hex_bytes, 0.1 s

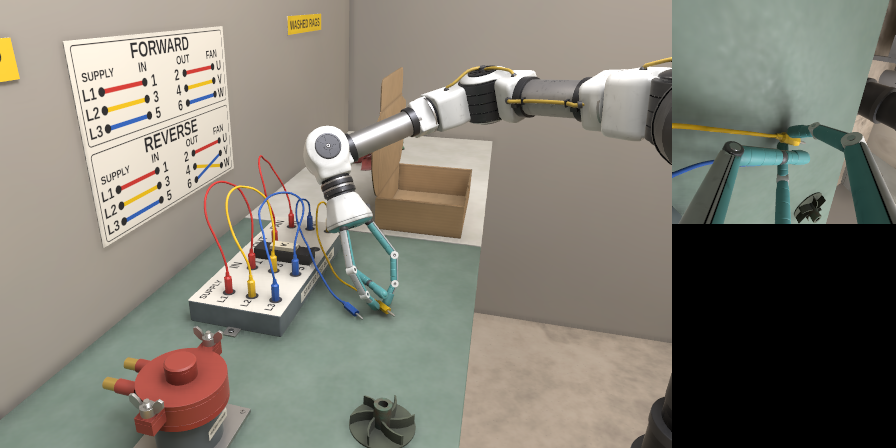R 74 497 796, 32 84 -44, 49 -54 -68, 20, tips 0 28 181, 14 3 199, -7 2 198. Base. Camera 514, 0 40 92, 100 0 0

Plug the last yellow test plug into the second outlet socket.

8238267228C77EE793F8E800800800800800800800800800800800800
